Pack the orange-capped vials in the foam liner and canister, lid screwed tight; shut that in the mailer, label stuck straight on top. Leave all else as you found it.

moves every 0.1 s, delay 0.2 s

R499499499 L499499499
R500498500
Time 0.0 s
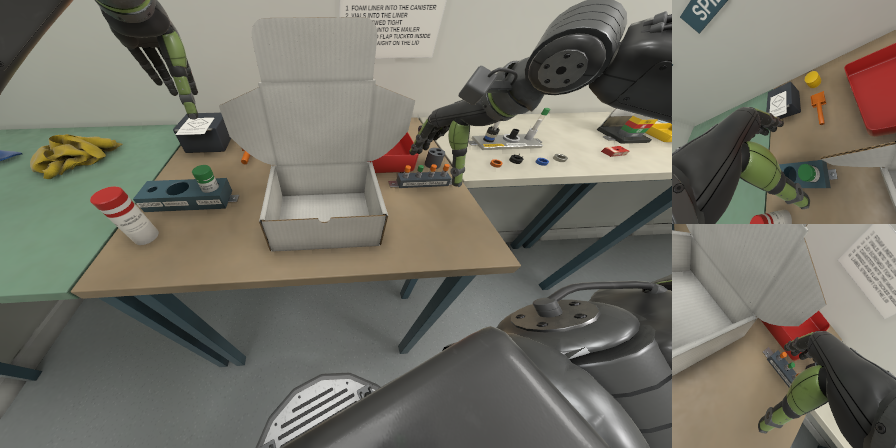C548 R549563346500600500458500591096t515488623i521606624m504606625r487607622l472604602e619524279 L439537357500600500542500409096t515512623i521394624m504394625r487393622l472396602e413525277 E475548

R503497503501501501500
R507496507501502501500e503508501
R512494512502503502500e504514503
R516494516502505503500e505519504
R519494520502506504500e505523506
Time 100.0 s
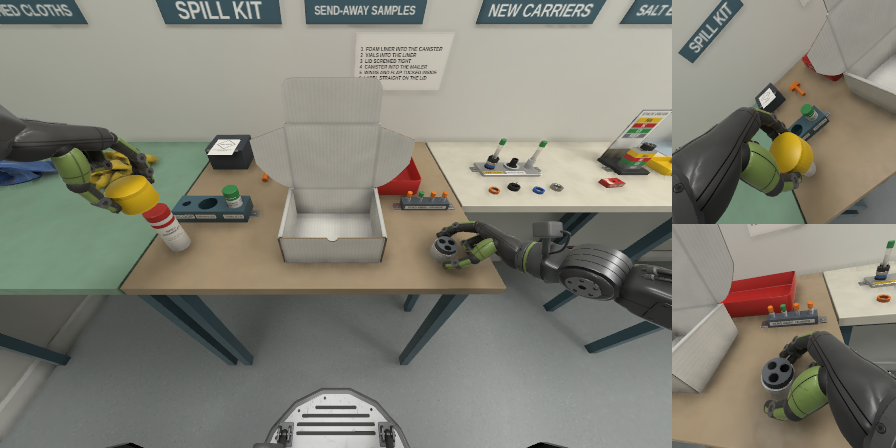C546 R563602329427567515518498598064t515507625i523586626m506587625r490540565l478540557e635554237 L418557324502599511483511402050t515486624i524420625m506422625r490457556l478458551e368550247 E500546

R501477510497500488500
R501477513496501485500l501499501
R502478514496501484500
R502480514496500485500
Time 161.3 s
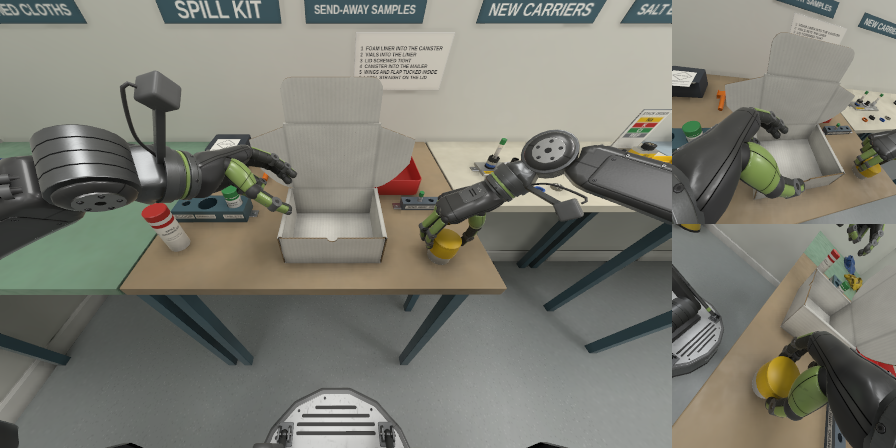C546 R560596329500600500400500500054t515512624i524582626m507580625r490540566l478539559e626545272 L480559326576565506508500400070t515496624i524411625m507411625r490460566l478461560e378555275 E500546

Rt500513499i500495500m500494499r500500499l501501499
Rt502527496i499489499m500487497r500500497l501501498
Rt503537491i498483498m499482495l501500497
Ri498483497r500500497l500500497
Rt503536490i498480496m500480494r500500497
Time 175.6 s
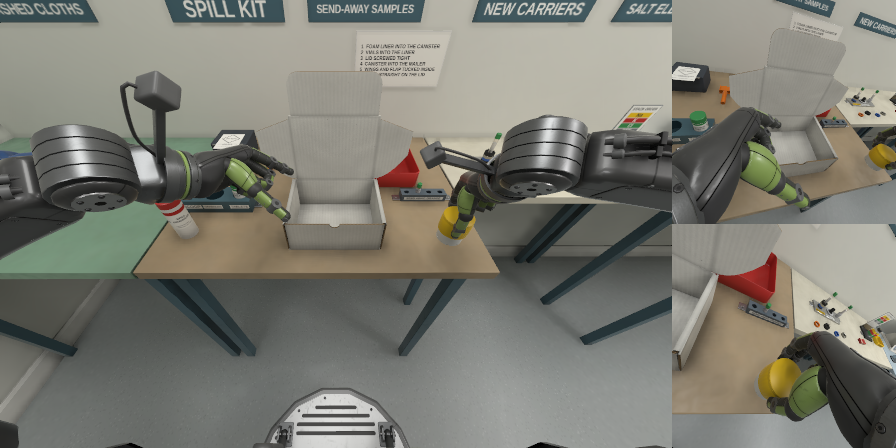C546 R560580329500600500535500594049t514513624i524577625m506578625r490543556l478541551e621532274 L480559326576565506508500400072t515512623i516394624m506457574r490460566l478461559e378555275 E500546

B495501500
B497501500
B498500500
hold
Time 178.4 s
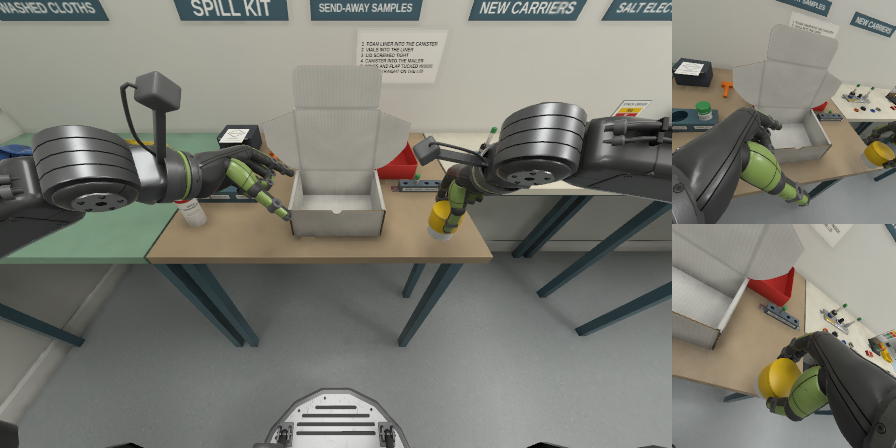C546 R553577331501600500519500598049t514513624i524577625m506577625r490543556l478541551e619530277 L481559326577564506508500400063t515507624i515401626m506457574r490460566l478461560e378556275 E500546

R475486503500483501500 L511506507501501486500t500497500i500503500m500499500r500500501l501500500
R476487503500482500500e491492507 L513507508501501484500t500499499i500500499r500500501
R476487503500482500500 L514508509501501483500t500500499i500499499
R476486503500483500500 L514508509501501483500t500498499i500501499
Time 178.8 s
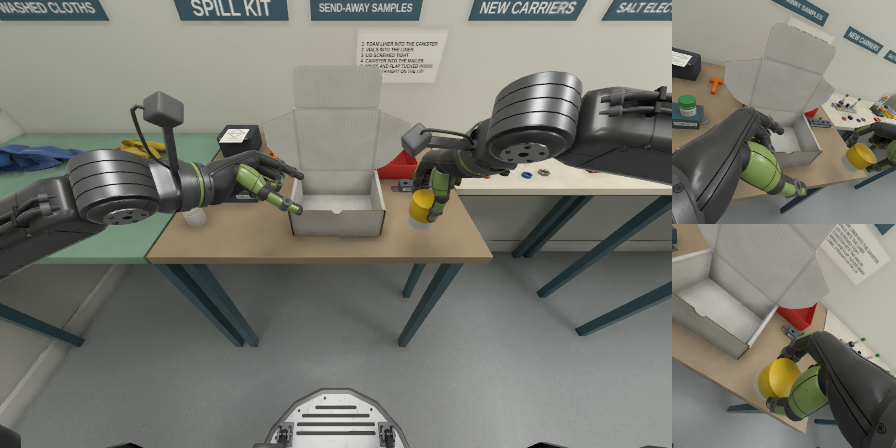C546 R542571332500600500493500600049t515513624i524577625m506577625r490543556l478541551e616528280 L485561329586551505506500400051t515499626i515409627m506457574r490460565l479461559e378561274 E500546

R476487503500483501500 L515507508501501483500t500495500i500506500m500500499r500500499
R476486504500483501500t502537490i498482496 L516507507501501484500t500499500i500501500m500501500
R476486503500483500500 L519506506501501487500
R477487503500483500500 L521505505501501490500
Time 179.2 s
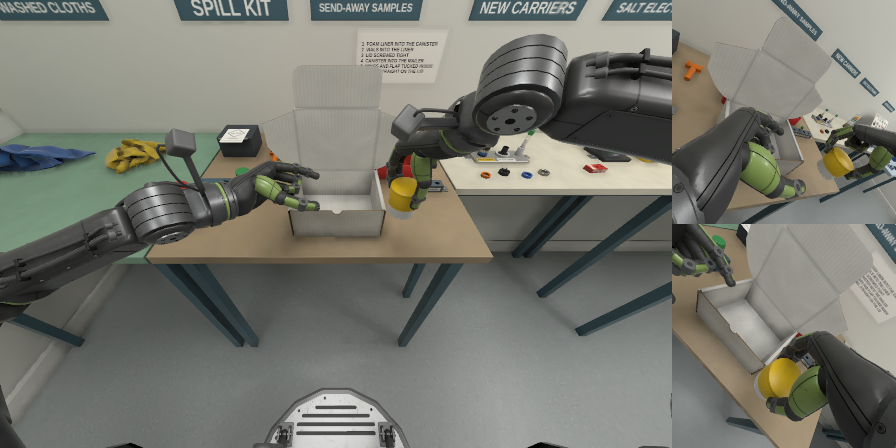C546 R531566334500600500466500594049t515513624i524577625m506577625r490543556l478541551e611525284 L492563333596527504504500400048t516496624i515410625m506456574r490460566l479461559e381572275 E500546

R480489502501485501500 L520504503501500494500t499500500
R484490502501488501500 L518502501500500497500
R488492501500492500500 L514501500
R492495500500495500500e494496503 L510501499e508505506
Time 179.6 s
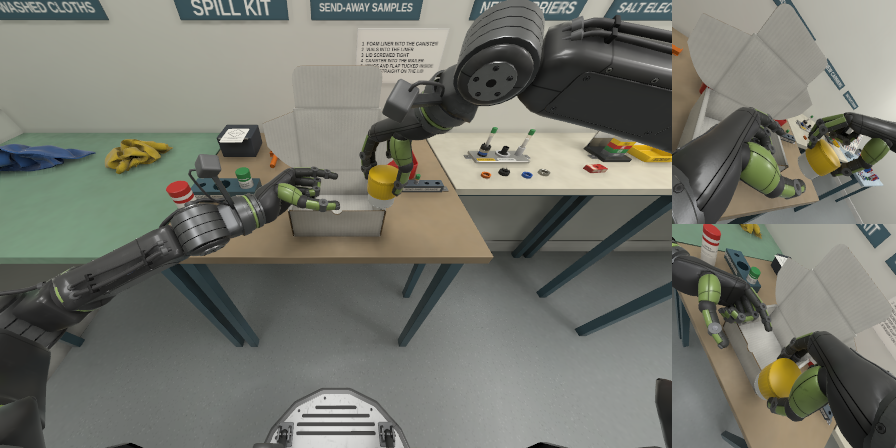C546 R521560336500600500443500582049t513513624i525576625m506578625r490543556l478541551e606524289 L501565336599512503503500400049t515497625i515410626m506457574r490460566l479461559e389585279 E500546

Le504501503
hold
hold
L501499499
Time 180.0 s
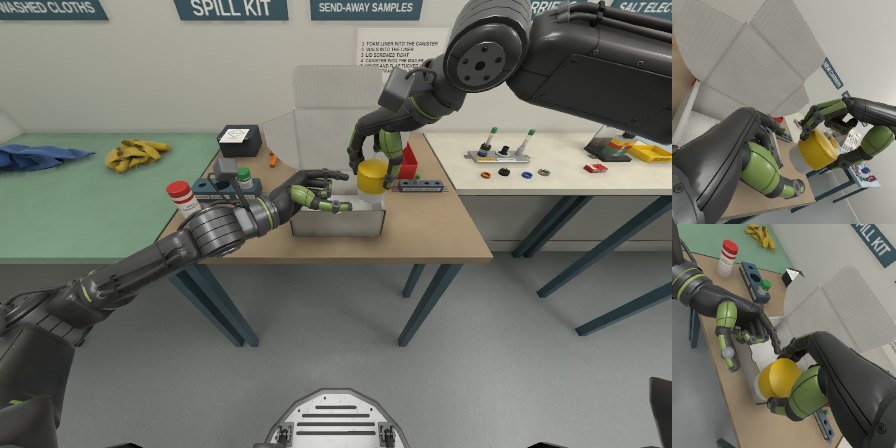C546 R517558336500600500436500577049t513513624i525576625m506578625r490543556l478541551e603523291 L505566336599511503503500400048t515497624i515409626m506457574r490460566l479461559e392588281 E500546

R500499499
hold
L504499499
L509499500t500496500i500504500
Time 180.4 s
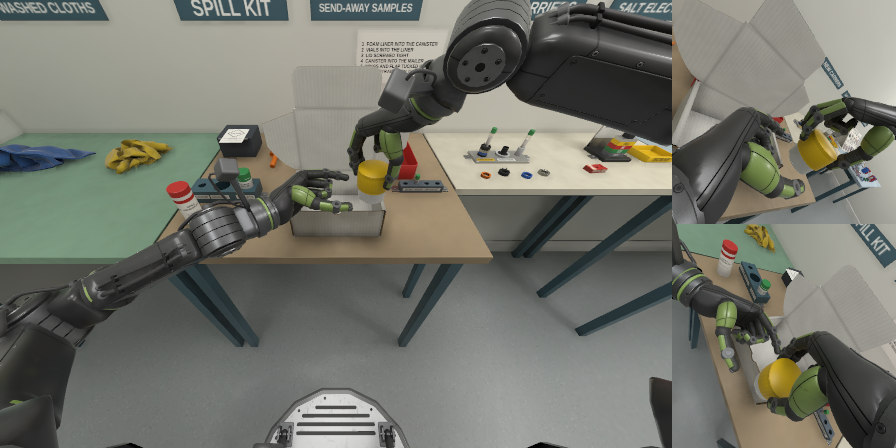C546 R518559336500600500436500577049t513513624i525576625m506578625r490543556l478541551e603523291 L505566336599511503503500400048t515497624i515409626m506457574r490460566l479461559e393588281 E500546

Rt504537490i497482496 L515500500
L520500501t500496500i500504500
L521501501t501489500i501511500m500500499l500500499e520509512
L520501500t500499500i500501500m500499500l500499500e518508511
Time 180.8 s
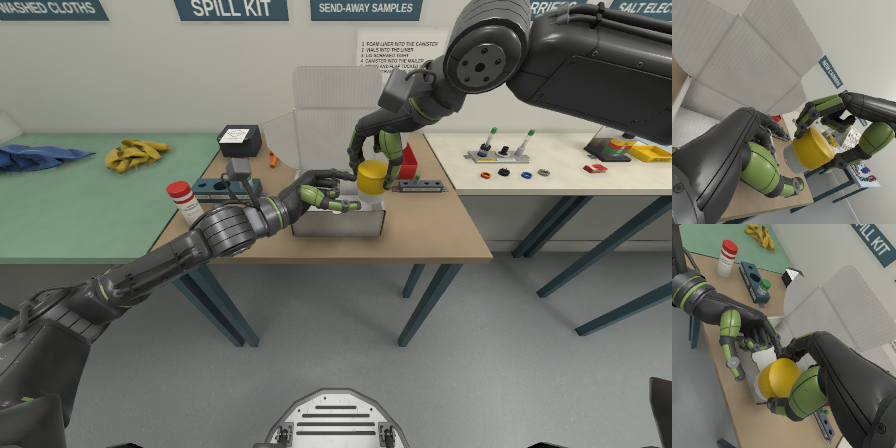C546 R518559336500600500437500577049t513513624i524576625m506578625r490543556l478541551e603523291 L510566336599511502503500400043t515493624i515413626m506457574r490460566l479461559e396590284 E500546

L515500499t501488499i501512499m500500498r500499499l500499499e514506508
L509500499t500504500i500496500m500500501r500500501l500500501e509504504
Li499495500m500500501e504502501
L501499498i499492500m500500501
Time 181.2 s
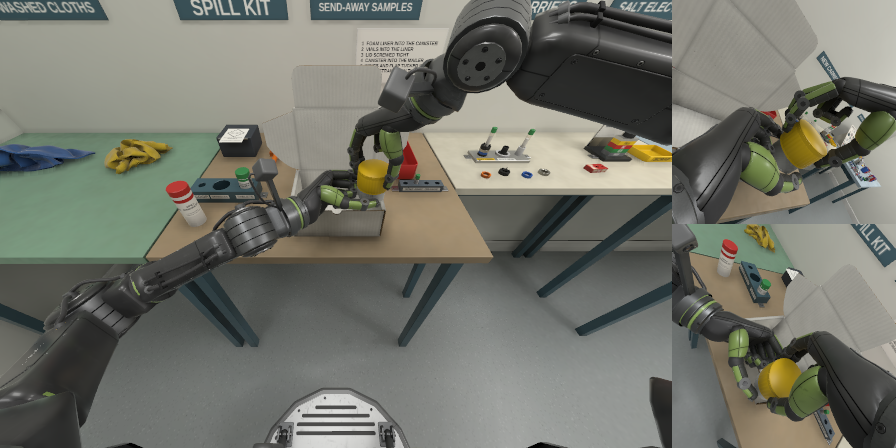C546 R518558336500600500437500577049t514513624i524576625m506577625r490543556l478541551e603523291 L518567337599511503503500400031t515485624i516422625m506457573r490460565l479460559e404593288 E500546

Li500497500
Lt500495500i500504500
Lt500495500
Lt500495500i500504500
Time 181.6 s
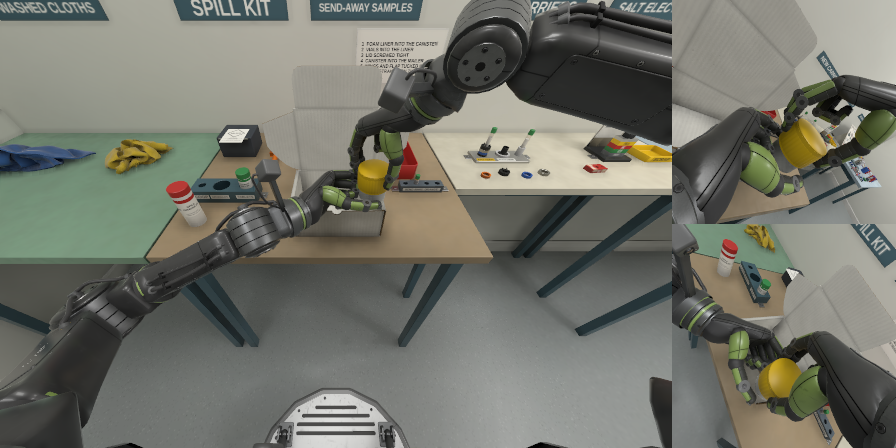C546 R518558336500600500437500577049t514513624i524576625m506577625r490543556l478541551e603523291 L518567337599511503503500400041t515491625i515414625m506457574r490460566l479461560e405594289 E500546

Lt500497500i500505500
Lt500497500i500505500
Lt500497500i500505500
Lt500496500i500499500
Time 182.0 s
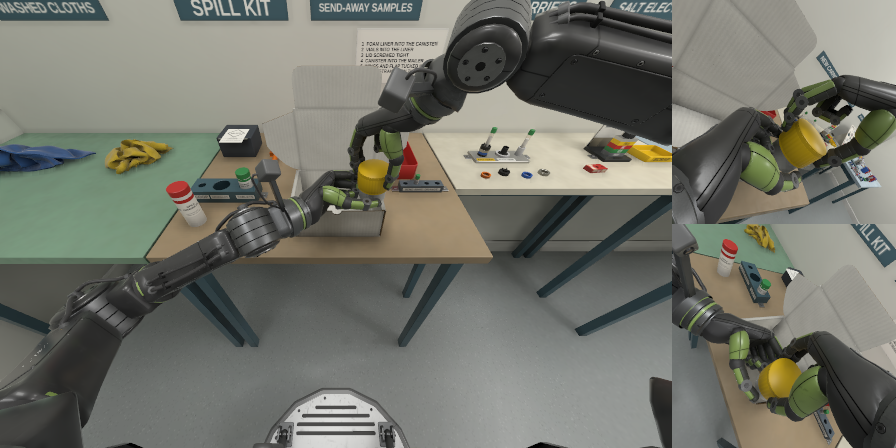C546 R518558336500600500437500577049t514513624i524576625m506577625r490543556l478541551e603523291 L518567337599511503503500400032t515485625i515420626m506457574r490460566l479461560e405594289 E500546

Lt500496500
Lt500501500i500501500
Lt501481496i502522496m500500499r500499498l500500499
Lt504462487i505540487m500500497r500500497l500500497
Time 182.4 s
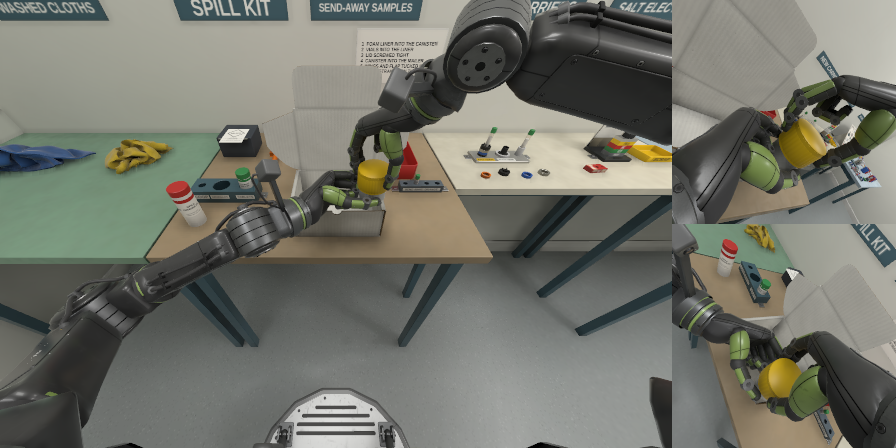C546 R518558336500600500437500577049t514513624i524576625m506577625r490543556l478541551e603523291 L518567337599511503503500400029t515482625i515420626m506457574r490460566l479461560e405594289 E500546

Lt506449476i508551476m500500497l501500497
L500499499m500500497r500500497
Lt506450476i506551475m500500497r500500497l501499497
Lm500500497
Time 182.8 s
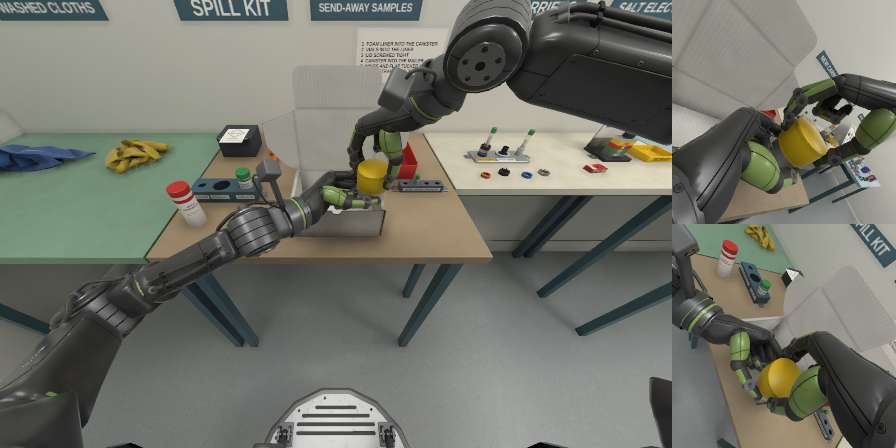C546 R517558336500600500436500577049t514513624i524576625m506577625r490543556l478541551e603523291 L518567337599511502502500400024t515479624i516423625m506457571r491460564l479461557e405594289 E500546

Lt506453477m500500497r499500497l500500498
Lm500500497r499500497l500500498
R500499498500502500500t505543487i498478495m500478493
R500499498500511500500t507552480i497473493m500473490 Lm501500497r500499498l500499498
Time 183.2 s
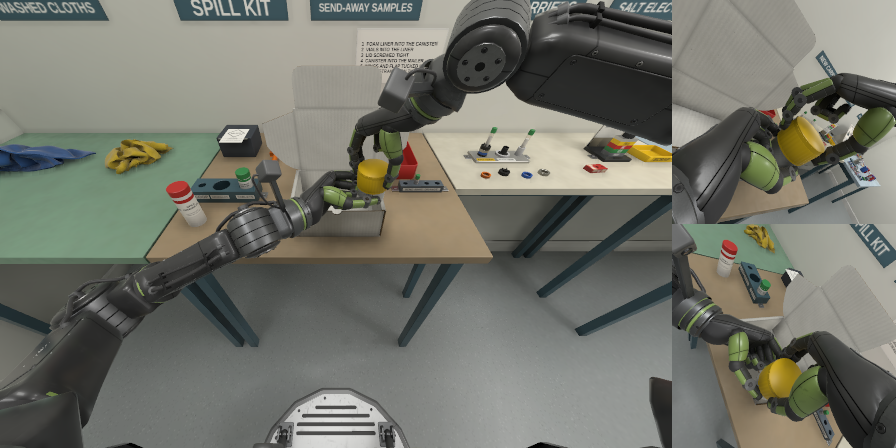C546 R517558337500600501436500577049t513513624i524576625m506578625r490543556l478541551e603523291 L518567336599511502502500400023t515477624i515421624m506456567r490460560l479460554e405594289 E500546

R500499498500521500500t507553478i497472492m499472489
R500498498500526500500t508553478
R499498498499527500500 Lm500499499r500499499l500499499
R499499498500527499500e482481501
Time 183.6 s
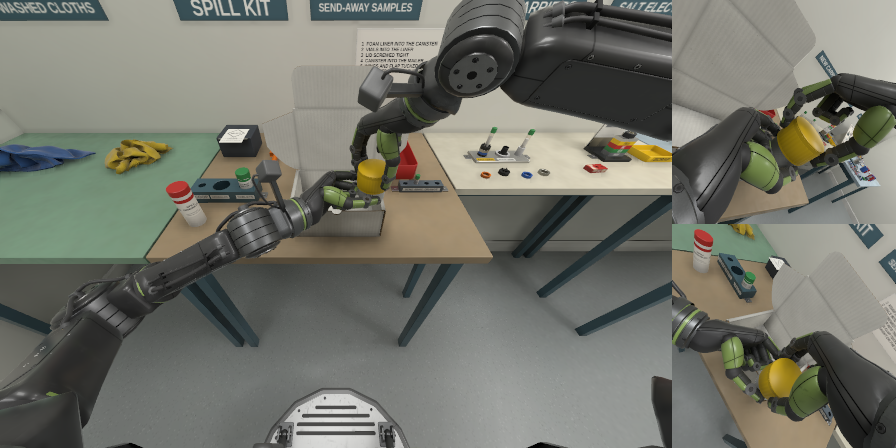C546 R518559337500600501454499589048t513514624i525576625m505578625r490543556l478541551e602521291 L518567336599511502502500400023t515476624i515420624m507456564r490459558l479459552e405594289 E500546

R500499498500528499500
R500498497500528500500 Lr500499499
R499498497500527500500
R500499497500527500500
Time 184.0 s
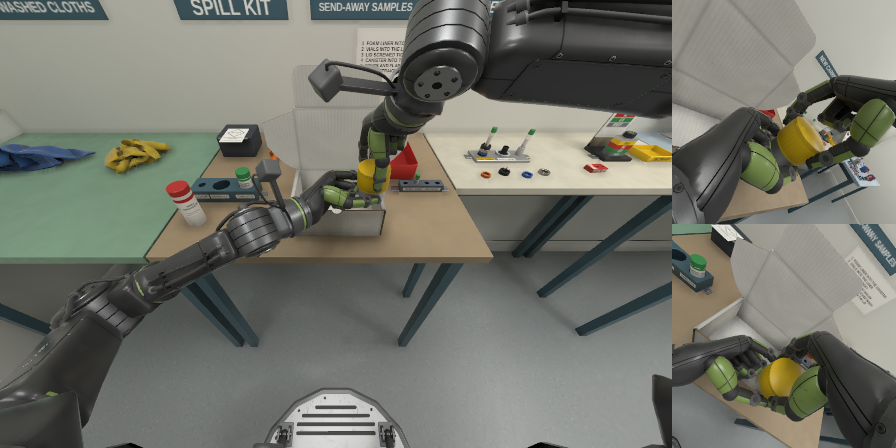C546 R518558337500600500494500600048t514514624i525577625m504578625r490543556l478541551e595513292 L518567336599511502502500400024t515477624i515421624m507456563r490459557l478459551e406594289 E500546

R500499498499527500500e474485503 L499500502500499500500
R499499497499527500500
R499499497499527500500
R499499497499528500500
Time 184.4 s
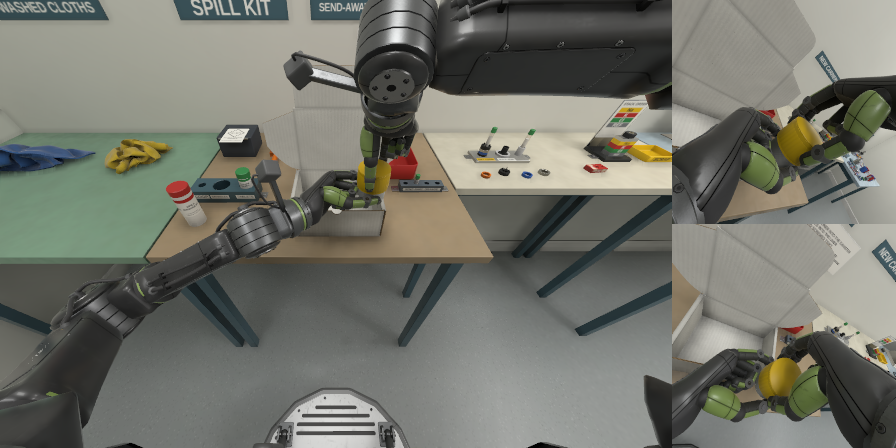C546 R518558337499600501534500594048t514515624i525577625m504578625r490543556l478541551e585508293 L518567336599510502502500400024t515477624i515421624m507455563r490458556l478459551e406594289 E500546

R499499497499528499500e471487499
R499499496499527500500e470484495
R499498496500526500500e474490498
R500498496499521500500
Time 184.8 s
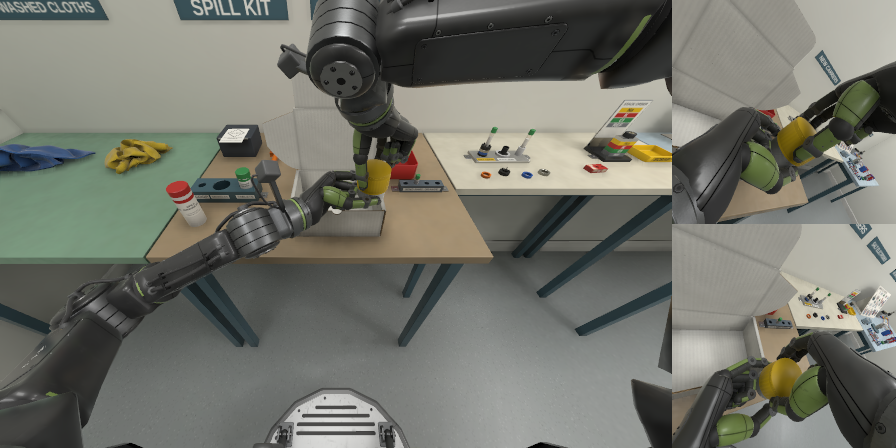C546 R518559337500600501568499573048t511515624i525576625m505579625r490543556l478541551e574503294 L518567336599510502502500400024t514477624i515421624m507455563r490458556l478459551e405594288 E500546

R500499497499514500500t514551479i495471491m500469488
R501499499500498500500 L501499499500500500500
Rt518551479
hold
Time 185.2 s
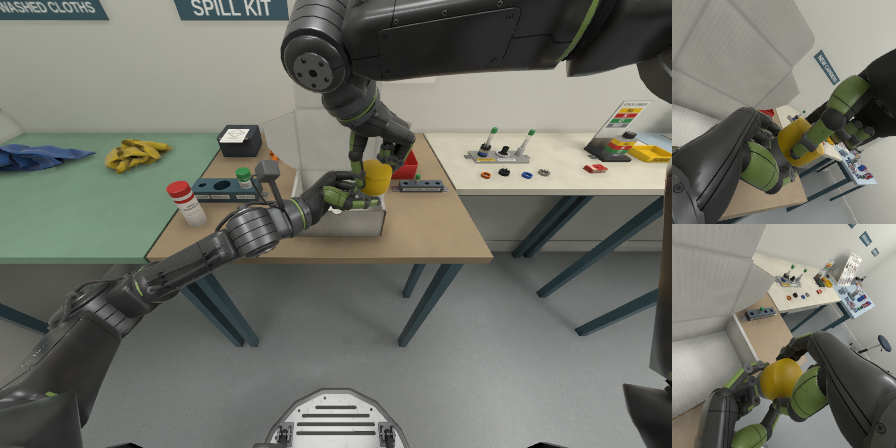C546 R518559337501600501583499555047t506516623i526576625m508579625r490543556l478541551e566501294 L519567336599510501501500400024t513477624i515421624m507455563r490458556l478459551e405594289 E500546

Lt508456478i509555475r499499499
Rt516553478
Lt506463485i507547484
Lt502485496i502519497r501500500
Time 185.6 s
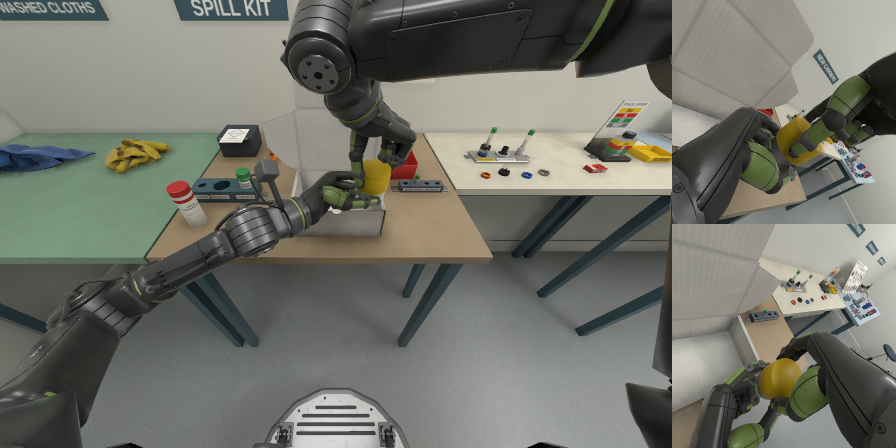C546 R518558337501600501580499560048t509515624i526576625m508579625r490543556l478541551e567501294 L519566335600510500500500400023t514475623i515420624m507455563r490457556l478459551e405594289 E500546

Lt499501500i500499500
Rt516553477 Lt499502500i500496500
Lt499503500i500495500
Rt506554477m499473489 Lt500520500i500485500m500500504r499501502l500500502
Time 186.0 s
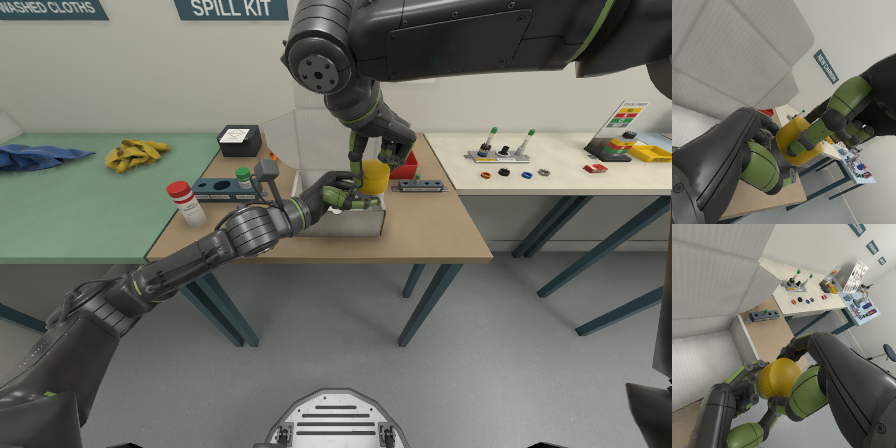C546 R518558337500600501580499560048t516514624i525576625m507577625r490543556l478541551e567501294 L518567336599510500500500400027t514479624i514419624m507455563r491457556l478458551e405594289 E500546

Rt501555477m499475490 Lt501523500i501489501m500500506r499502506l500501503
Rt498554477 Lt501515500i501497500m500503508r500502506l501503504
Lt501503500i501504500m499501510r500501503l501502505
Rt498554478 Lt500497500m499499509r500501503l500500503
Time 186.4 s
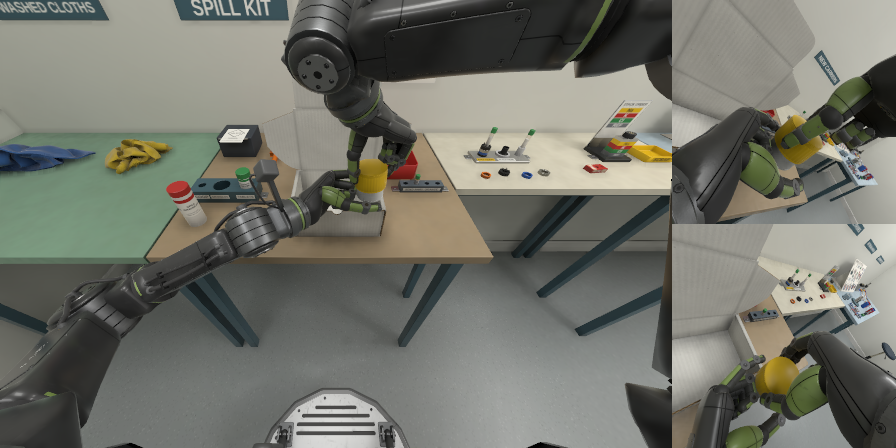C546 R518558337501600501581499559047t524513624i523576625m505575624r490543556l478541551e567501294 L518567336599510501501500400053t514498624i515405625m507456567r490459560l478459554e405594288 E500546

L502499499m499498509r500500502l500500503
Rt498554478 L499499499m500498508r500500502
L494498498t501494501i500507501m500499504r500500503l501500502
Rt498554478 L485497499t501486501i500514501m500499499
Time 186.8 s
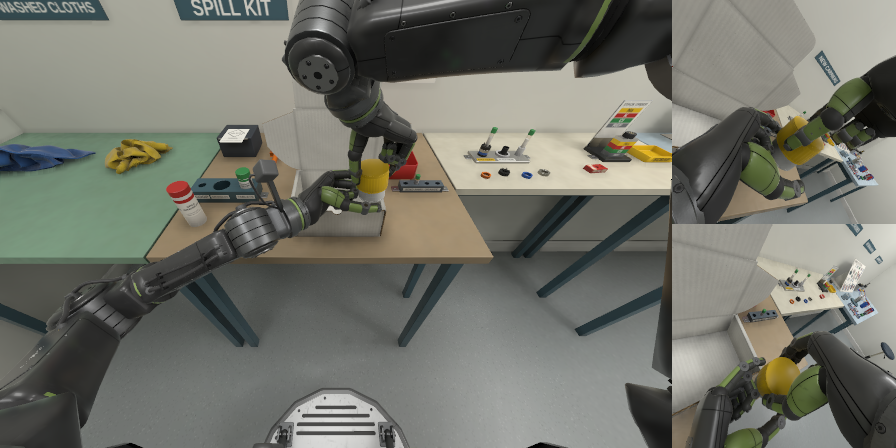C546 R518558337501600501581498559048t521514625i523577625m505575624r490543556l478541551e567501294 L518567336599510502502500400049t515497624i515410625m506457575r490460564l478461558e405594288 E500546

L476496501500500501500t500487500i499513500l500500501
R499499502500498500500 L467494506t500490500i500509500m500501497
R497500505500496500500 L461494511500499502500t500499500
R494502510500493500500 L457494517500499504500t500499500i500502500e465459484
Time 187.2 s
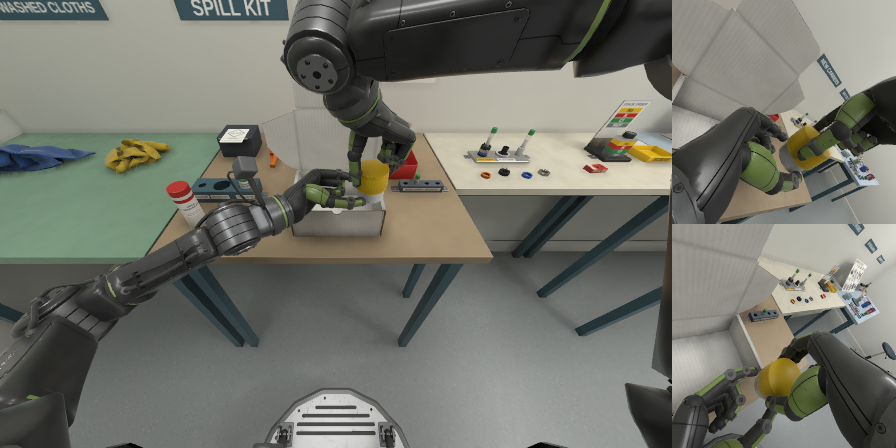C546 R518558337501600501581499559048t516514624i523576625m505576625r490543556l478541551e567501294 L511566336599511502502500400032t515486625i515422626m506456576r490460566l479461560e398591285 E500546

R492503515500489500500 L455493521500499506500i500503500
R490504519500486500500 L453493523500498506500t501489498i501512498m500500498r500499498l500500498
R488504522500484501500 L454494522500498506500t500498500i499500500m500499500r500499500l501500500
R487504522500483501500 L455494521499498506500i500497500
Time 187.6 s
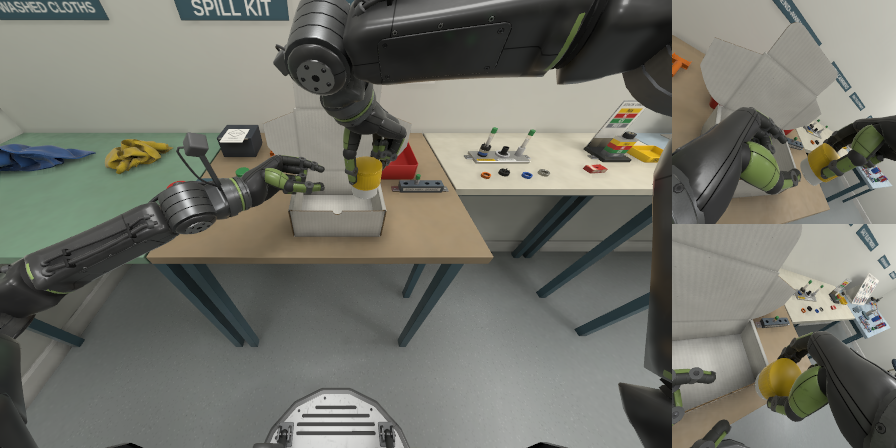C546 R514560343501600501572499570048t514514624i524576625m505577625r490543556l478541551e566503295 L490564345598517503503500400025t515482624i515427626m506457574r490460566l478461560e384574278 E500546

R488503521500484500500 L456494520499497506500m500500501r500500501l500500501e490486485
R488504522500484500500 L457496521499497507500i500498500e494499489
R488505523501484500500 L458497523499498508500
R489509522501484501500 L461495528500498509500
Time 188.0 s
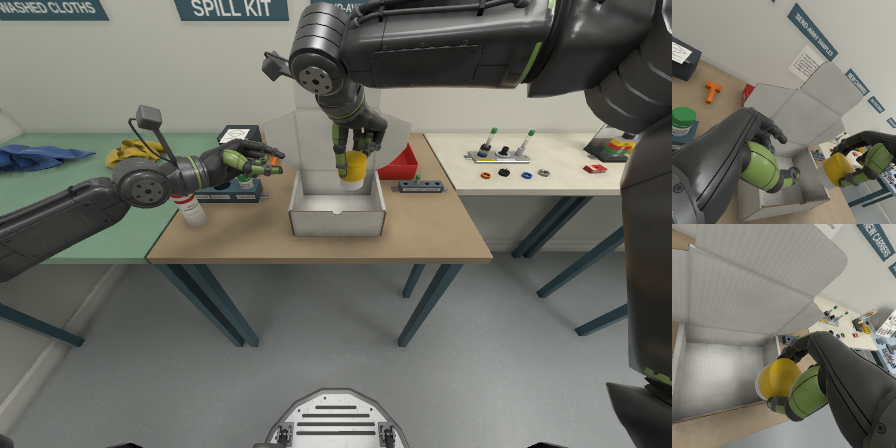C546 R508562353500600500552500585048t513514624i524576625m505577625r490543556l478541551e565508299 L469562355596526507508499400024t515480625i516426625m506456574r490459566l479461560e376561271 E500546

R490514518500486501500e497511507 L469496534500497510500
R493521513500490500500 L479496537499497510500
R496528508501494500500 L488496537499497508500
R499534504501497501500 L495497530500497506500
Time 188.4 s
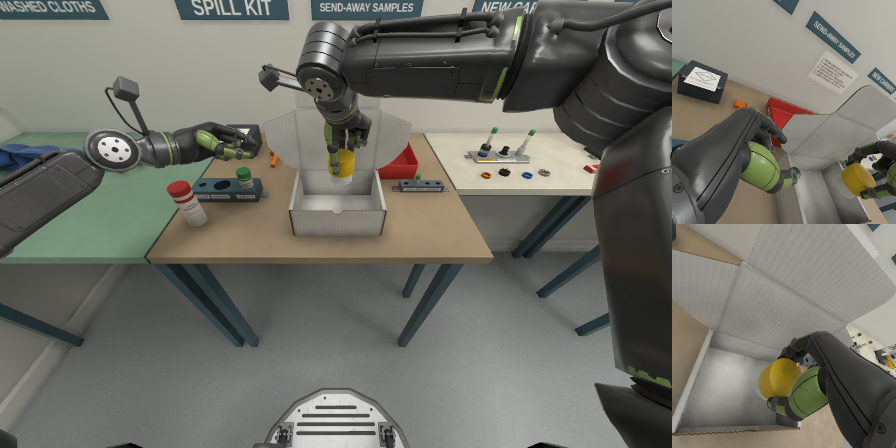C546 R504566362500600499534501594048t513514624i524576625m505577625r490543556l478541551e564512302 L454561367592537510511500401024t515480625i515426625m506457574r490459566l478461560e377560272 E500546

R500537500500499501500 L501498521500498505500
R501536498e496515508 L503497511
R501533498 L502498504
R500526499
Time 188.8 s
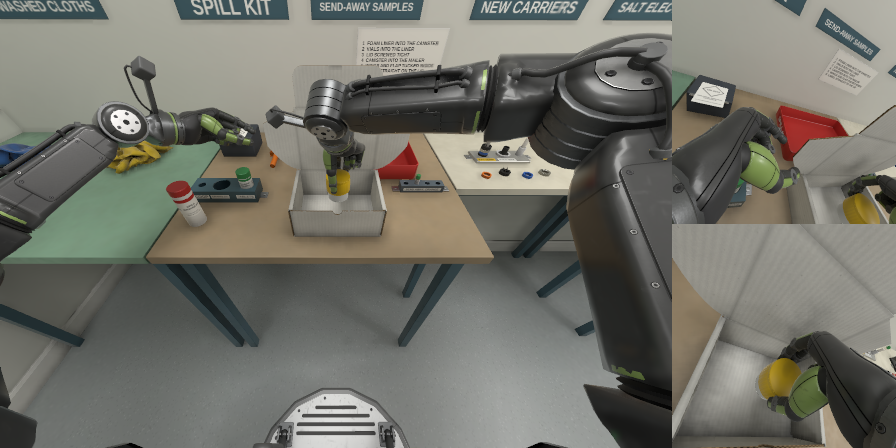C546 R502581364500600500528501596048t513514624i524576625m505577625r490543556l478541551e564520306 L451560381588546512514500401024t515480625i515426625m506457574r490459566l478461560e384559282 E500546

R501519499
R501512499
R501507499
R501503499t501529494i498485497m501485496
